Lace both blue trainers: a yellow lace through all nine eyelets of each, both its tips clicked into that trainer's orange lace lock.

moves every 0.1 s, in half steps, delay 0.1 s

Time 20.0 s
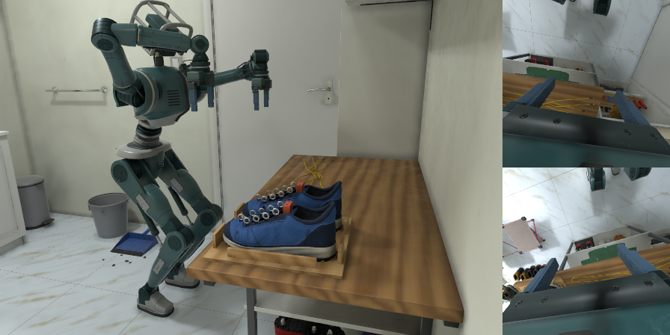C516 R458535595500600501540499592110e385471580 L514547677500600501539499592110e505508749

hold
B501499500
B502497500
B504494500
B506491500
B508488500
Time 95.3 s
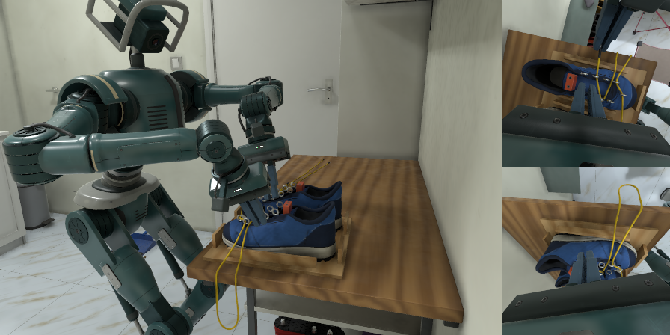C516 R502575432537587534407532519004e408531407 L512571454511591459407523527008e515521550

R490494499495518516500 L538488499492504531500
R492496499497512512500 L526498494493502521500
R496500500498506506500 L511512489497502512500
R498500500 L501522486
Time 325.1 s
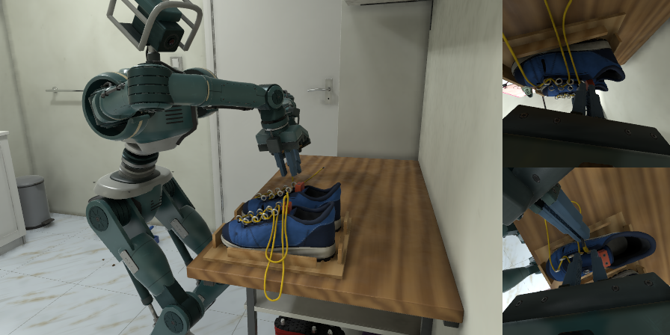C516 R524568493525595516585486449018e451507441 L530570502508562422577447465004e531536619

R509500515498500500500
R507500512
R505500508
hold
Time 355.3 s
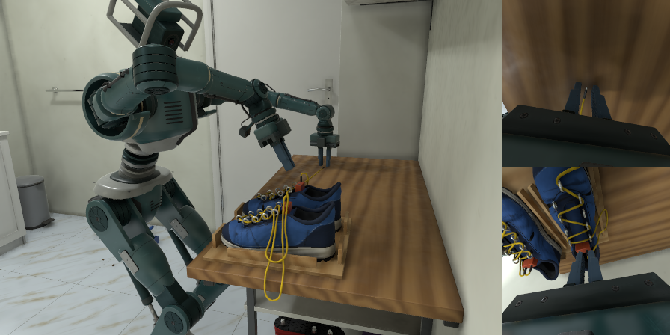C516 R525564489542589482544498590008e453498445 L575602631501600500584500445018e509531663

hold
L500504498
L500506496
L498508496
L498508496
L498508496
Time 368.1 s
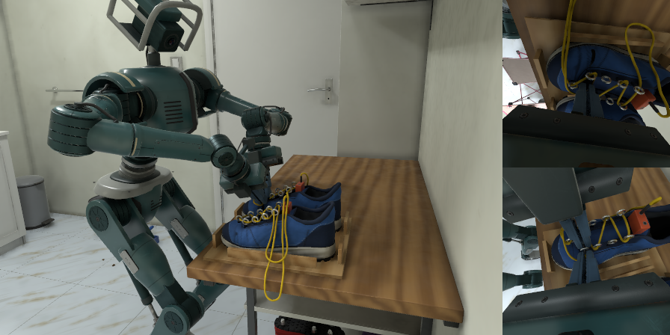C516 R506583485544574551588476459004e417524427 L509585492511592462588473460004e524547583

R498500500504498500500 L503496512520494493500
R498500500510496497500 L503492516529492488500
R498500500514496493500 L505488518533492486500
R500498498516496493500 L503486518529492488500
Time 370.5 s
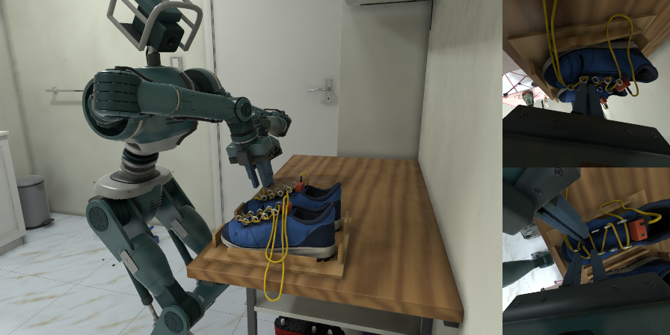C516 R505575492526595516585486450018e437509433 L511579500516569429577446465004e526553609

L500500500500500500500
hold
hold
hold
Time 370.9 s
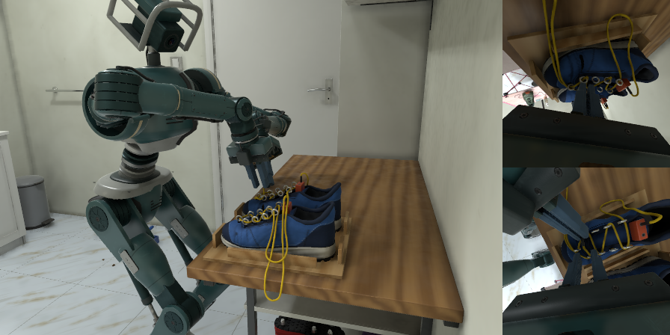C516 R505575491526595517585486450018e437509433 L511579500516569429577446465004e526554609

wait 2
R505502508
R507504516502498500500
R509504517
R507502514502500500500
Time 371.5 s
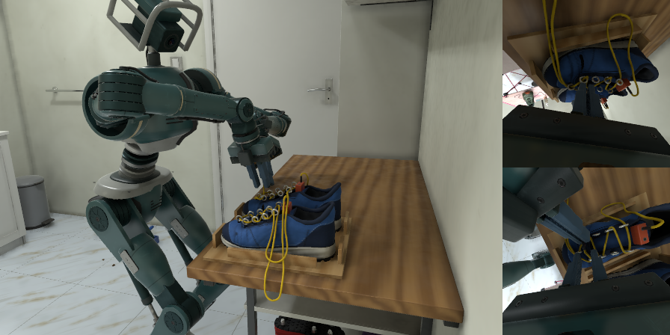C516 R506576493525595517586486450018e439509434 L511579500516569429577446465004e526553609

R505500508
hold
hold
hold
R500500500500500500482
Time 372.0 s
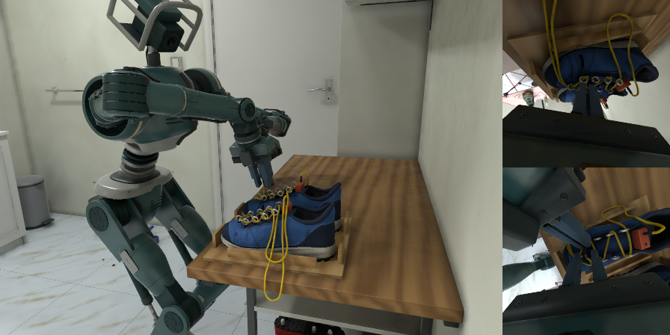C516 R507576495526595518586486450018e440509435 L511579500516569429577446465004e526553609

hold
hold
hold
hold
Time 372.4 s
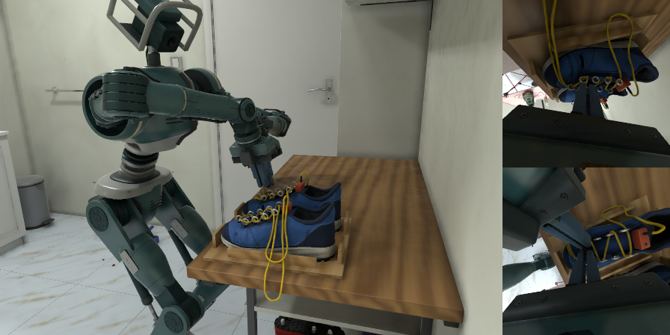C516 R507576495525595518586486450004e440509435 L511579500516569429577446465004e526553609

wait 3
L500500502500500500510
L500500502500500500506
L500500500
hold
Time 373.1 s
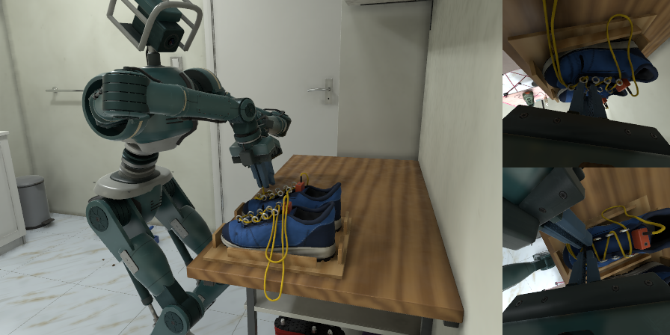C516 R507576495526595518586486450004e440509435 L511579501516569429577446465010e526553609

R502500498498498496500 L504500500500500504521
R507498491495494490500 L512500503501502512500
R513496485491492487500 L521498507503504518500
R517494481489492483500 L527496508504504524500
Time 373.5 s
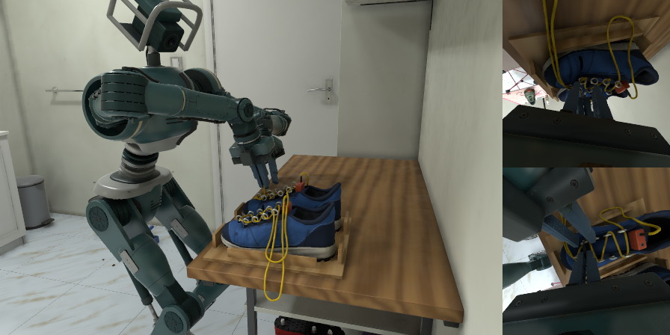C516 R508576494529594516586481453004e440509434 L513579501511570429579451464028e526553610

R517494481489492483500e490492497 L525496508502502522500
R513496485491494487500 L520498505501502518500
R509502491493496490500 L514504501501502512500
R508512493 L510514495
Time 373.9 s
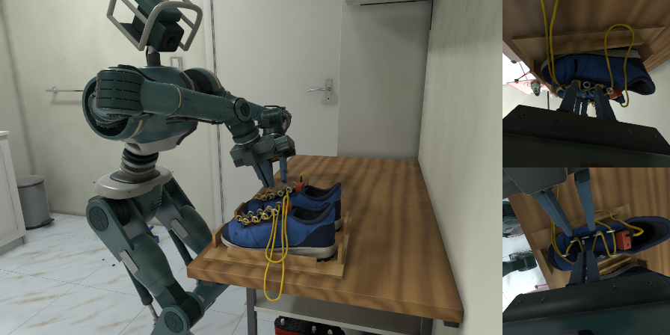C516 R511575490538592511586469459004e438508434 L517578502500572431585464462031e527550613

R506514498 L504516494
L500510496
R500502500
hold
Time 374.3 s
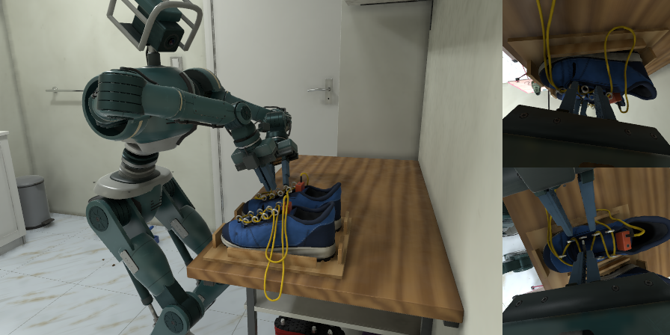C516 R512577489540591510585467460004e438509434 L518580501499572431585465462031e527551613

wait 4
R504508500 L502500496500500500480
R506516500 L502500494500502502500
R506516500 L502502494
R506510502 L502506496
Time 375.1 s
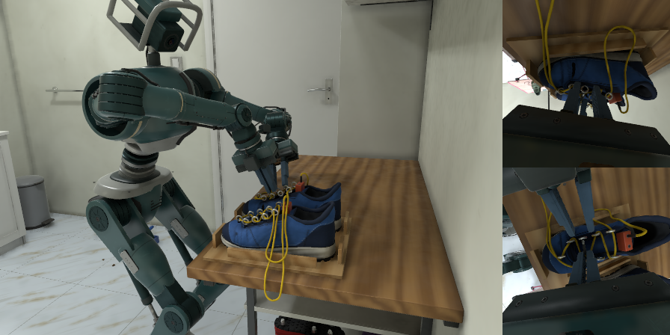C516 R513579489539591510586468459004e439510434 L518581500498572431585465461014e527551612

R507506508 L502512496
R507504514 L502514494
R507504518 L502510496
R507504518 L502506498
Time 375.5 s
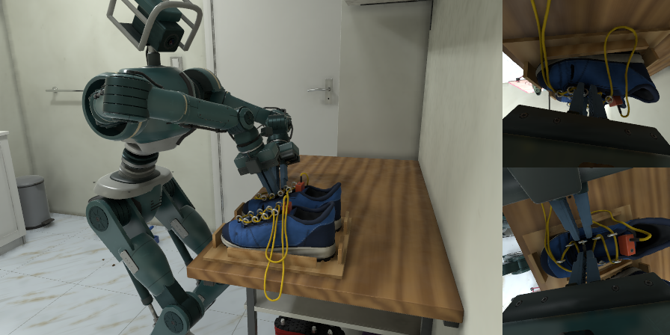C516 R514580491539591510585468459004e442511435 L519583499497572431585465461010e526552611

R507502512 L502504500
R505500508
R502500504
hold
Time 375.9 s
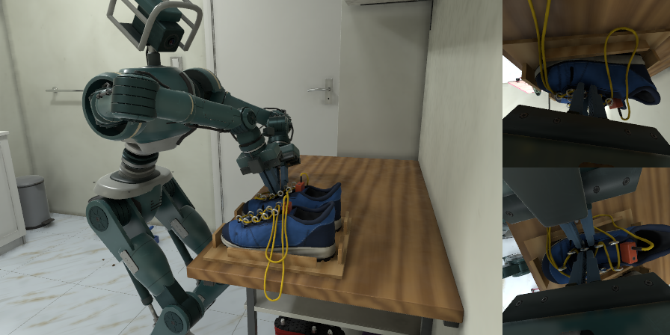C516 R515581494539591510585468459004e444511436 L519583499497572431585465461011e526553611

hold
L498500500500500500490
hold
L500500500
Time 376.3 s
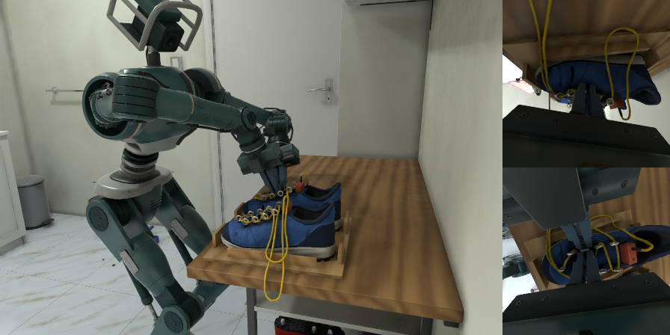C516 R516581493540591510585467459004e444511436 L519584499497572431585465461005e526553611

hold
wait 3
R500500500500498500510
R500500500500498500505
L502500502504502498500
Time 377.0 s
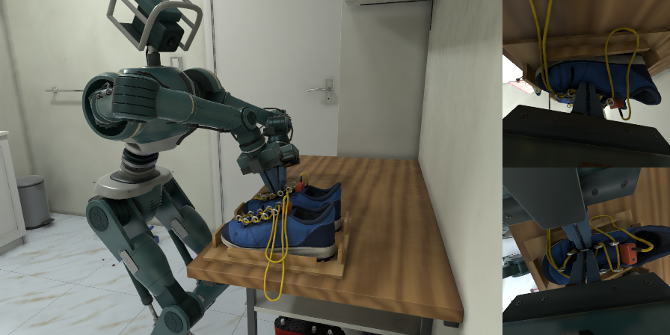C516 R516581494540591510586467460008e444511436 L519583499497572431585465461004e526553611

R498500498 L503500508508506493500
L507500512515512489500
R498500498504498498497 L513496515523518480500
R500498498508498497500 L515494515527522478500
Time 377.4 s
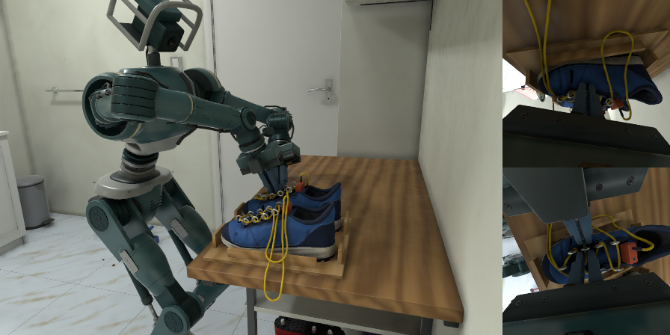C516 R515581493540591511586467460004e444511436 L520583501498577436580463453004e527550611

R498498496508498497506 L519494517523520478500
R496496494506498498500 L520496521515512485500
R492492495 L520496523508502493500
R494486498500500500497 L507494518500494502500
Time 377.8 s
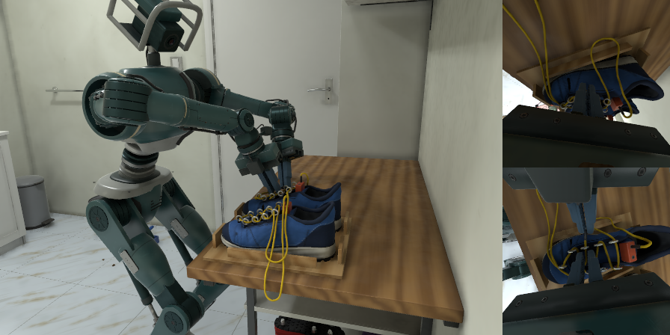C516 R515580493542589516586467460008e440512434 L523582504501585447569461439004e530544607

R494482498496500502500 L503494516496488506500
R492478501496502502500 L501492516494490506500
R492476503496502502508e500478504 L503488514496494504500
R502478496502500506500 L503488512502494504500
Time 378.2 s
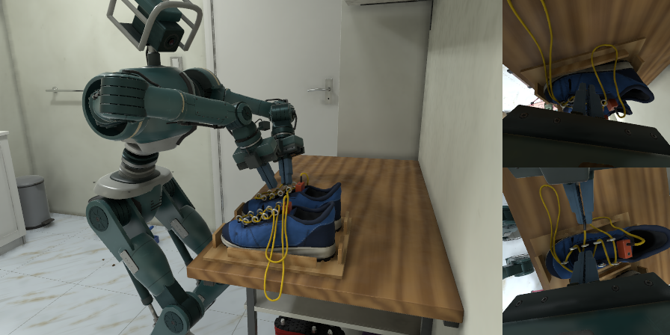C516 R513576493541590514586467460001e439510434 L524580508502584445574462445004e530544611

R523480480513500511500 L499490508508490503500
R538482467521498517500 L494494506512484505500
R545480463525498520500 L492496507515480507500
R548478465528498522500 L493496509517480509500
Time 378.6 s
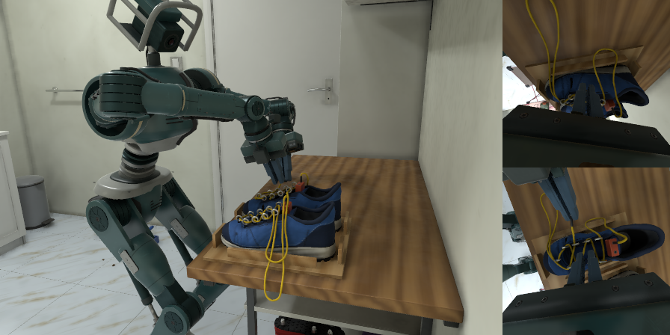C516 R519571487531591527589482458007e440510434 L523579510504588452581469451004e530541610

R548476467527498520500 L493494509517480509500
R540484475523496516500 L492496507513484507500e505480484
R531496486517498511500 L492498505508488505500e503486488
R520510501508500505500 L496498504506494504500
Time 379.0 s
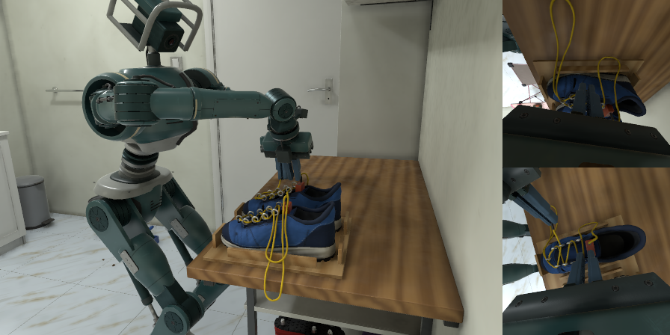C516 R528567482520588543591500458007e446514437 L522578511505592461588478458004e531538606

R513520509504500502500 L498500500502498502500
R505524510
R502520506 L500500500
R500516504
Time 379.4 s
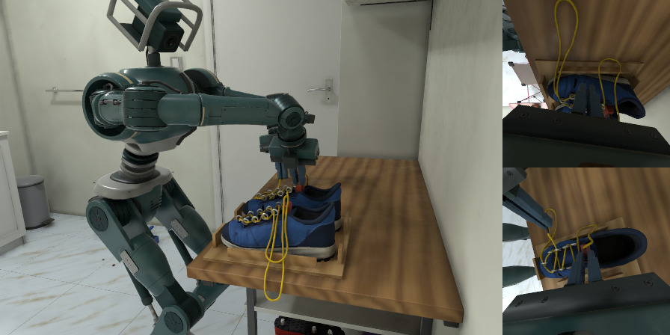C516 R530570483519587545591502458007e448516438 L522578511505592462589479459004e531538605

hold
hold
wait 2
L514494521
L527486546
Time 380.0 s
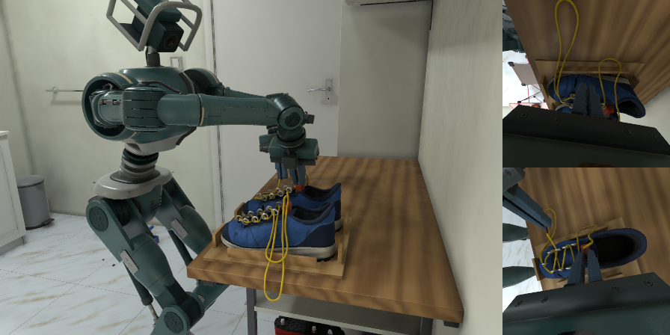C516 R530570483520587545591501458007e448516438 L522577512505592462589479459004e531538605

L539480565
L541478573500498500500
L542480579
L542484583
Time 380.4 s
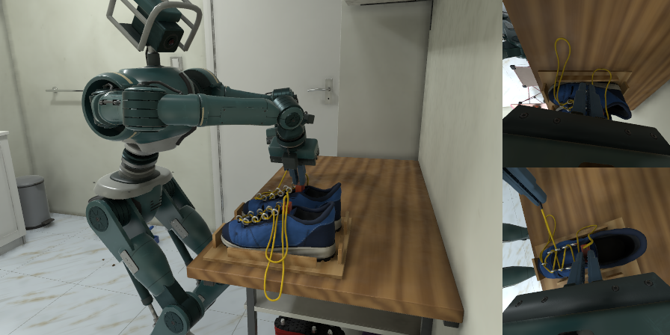C516 R530570483520587545591501458007e448516438 L528574524505592462589478460004e531536618

L542488585500500502500
L540488583498502502500
L538490584
L538490584498500500500e467482575
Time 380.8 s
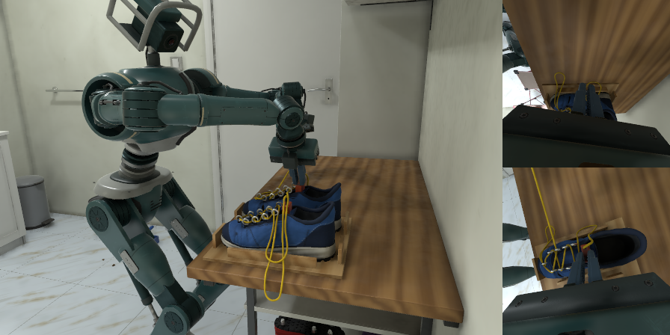C516 R530570483520587545591501458007e448516438 L537570541504592461589479460004e527535635

L538490584498500502500
L540490583498500502500
L540492583498500502500
L538490584
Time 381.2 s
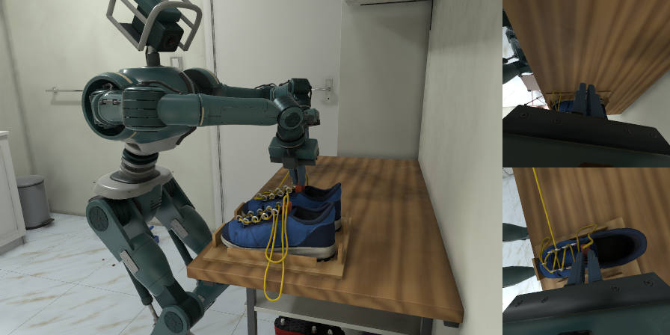C516 R530570483520587545591501458007e448516438 L545568559504591459589479460004e519532651

L538490584498500500500
L538490584498502500500
L538492586498502502500
L538490584498500502500
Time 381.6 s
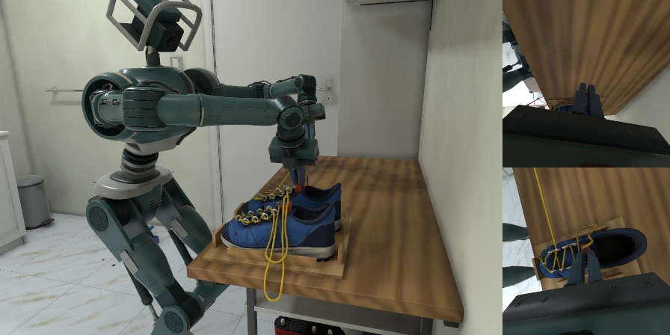C516 R530570483520587545591501458008e448516438 L552566576503591458589478460004e511529661

L538490584498500502500
L538490584498500500500
L538490584498500500500
L538492584498500502500
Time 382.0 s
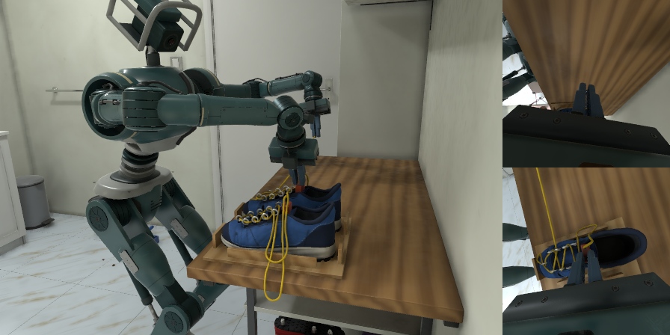C516 R530570483519587545591501458007e448516438 L560563594502590456589478460004e505527667

L538492582498500502500
L535492576498500500500
L526494558498500500500
L519496539
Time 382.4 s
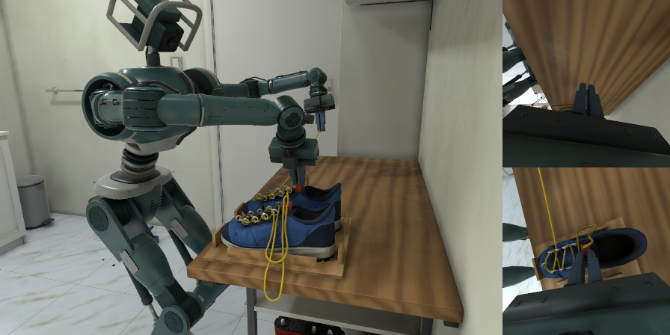C516 R530570483520587545591501458007e448516438 L569561613501589454589478460004e502526670

L511498519
hold
hold
hold
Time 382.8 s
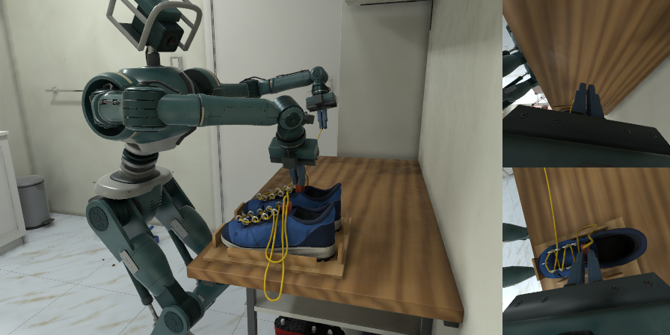C516 R530570483520587545591501458007e448516438 L570560616501589454589478460004e502526670

hold
hold
L502504498
hold
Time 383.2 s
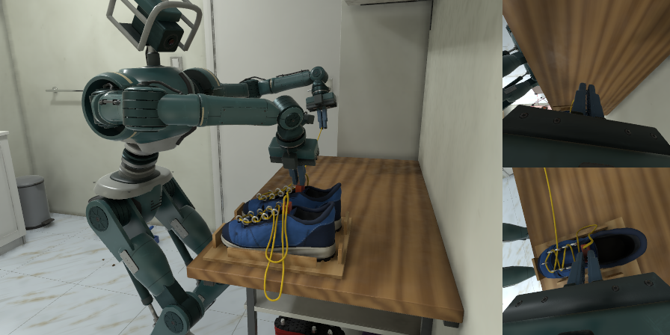C516 R530570483520587545591501458007e448516438 L570561616501589454589478460004e502526670

hold
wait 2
L504500504
L505500508
L507500510
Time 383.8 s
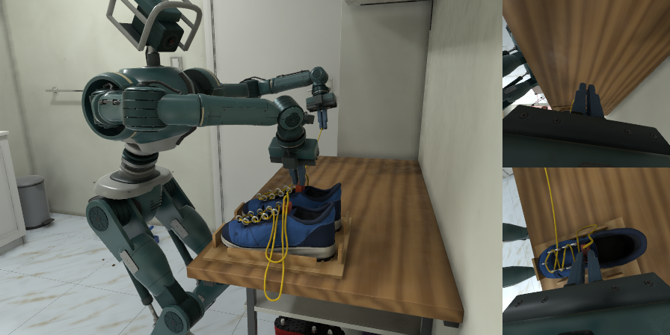C516 R530570483520587545591501458007e448516438 L571561616501589454589478460004e502526670

L507500510
L507498510
L507498510
L507498510
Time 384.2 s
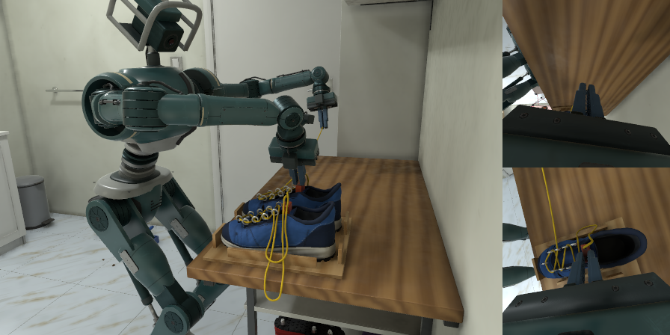C516 R530570483520587545591501458007e448516438 L572560619501589454589478460004e503526669

L507500512
L505500512
L505500510
L507498512
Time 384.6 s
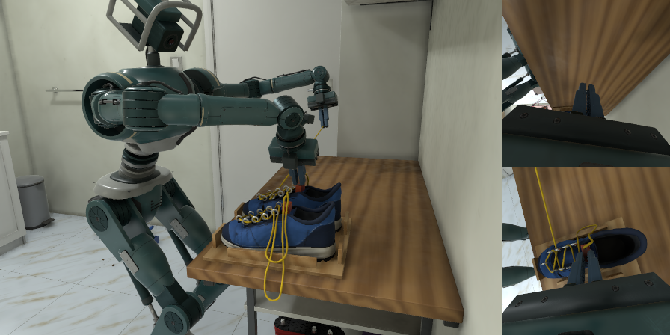C516 R530570483520587545591501458007e448516438 L573560621501589454589478460004e503526669

R502502500500500500500 L502502496
L500502494500500500500
hold
hold
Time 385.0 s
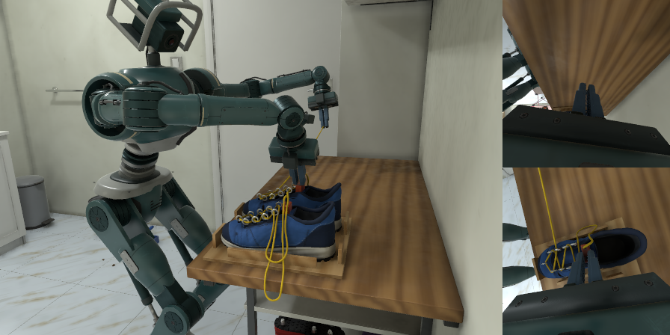C516 R530570483519587545591501458008e448516438 L573560620501589454589478460004e503526669

hold
L500502500
R500502500
L495502484498500500500
L485502459496502498500
L473502432494502496500
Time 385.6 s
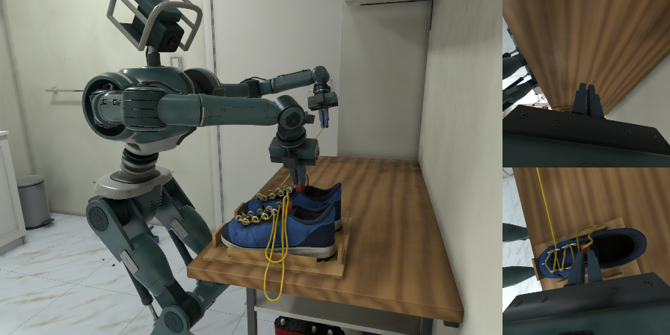C516 R530570483520587545591501458007e448516438 L572560618501588453589478460004e502526670

L464502410492502497500
R498492498 L459504399490502495500
R496472494498500502500 L458504395490504495500
R490464497496502500510 L458504395490504495500
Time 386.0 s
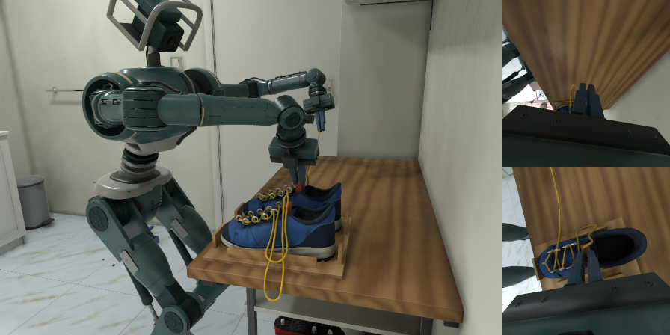C516 R529569483519587545591501458007e448515438 L564561600503585448587472460004e502527670

R484478507490504499500 L456502393490504495500
R477498518484508497500 L456504393490502495500
R474506526482508497500 L458504395490502495500e526512476
R470508528480508497500 L458506395488504495500e528512474
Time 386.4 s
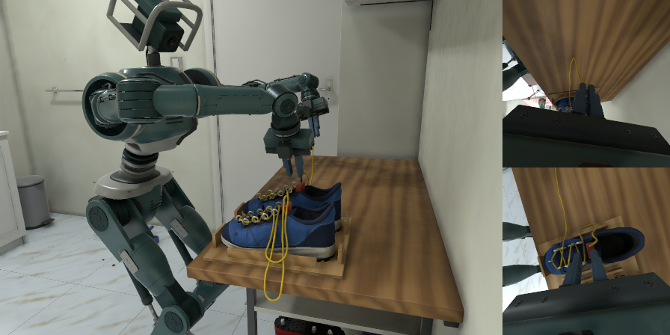C516 R526566484521590538589498455017e446512437 L556561580505582443585467460004e505529667

R468508530478508498500 L458506393488504495500
R472508530480508495500 L458508395490504495500
R478510528484508497500 L458510395489502493500
R486514525488506499500 L458512395487502493500
